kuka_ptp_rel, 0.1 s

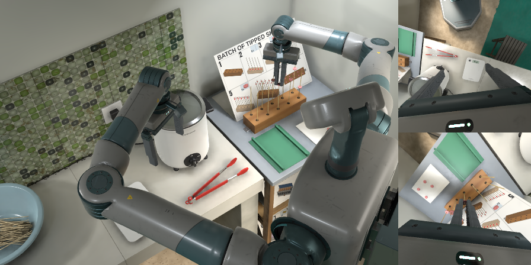R joints 27 74 -26 86 76 -90 81, 497 -664 202, 1 0 -100, 98 20 1, 11. L joints 97 11 -84 92 -82 97 -98, 576 -36 411, 0 0 -100, 0 100 0, 128. Torso joints 813. Base. Camera -92 690 1518, 41 -54 -74, -85 -53 -8

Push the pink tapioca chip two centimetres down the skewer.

; hold
